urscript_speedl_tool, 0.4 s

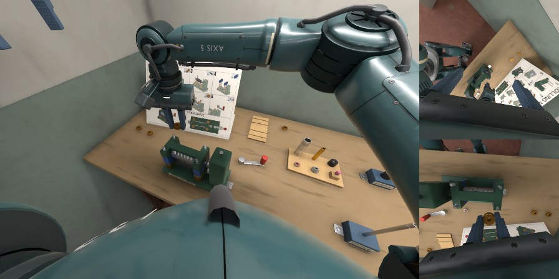R -97 283 315, 0 100 1, -99 0 13, 25. L -278 45 269, 0 100 0, -11 0 99, 110. Base. Head 4 48. Camera 473, 0 74 67, 100 0 0

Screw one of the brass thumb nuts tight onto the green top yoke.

speedl(in_tool([0.079, 0.101, 0.028, 0.00, 0.00, -1.41]), a=5) # right
rq_move(225) # right
speedl(in_tool([0.000, 0.000, 0.000, 0.00, 0.00, 0.00]), a=5) # left
rq_move(0) # left
set_base([0.000, 0.000, 0.000])
set_head([0.00, 0.00])
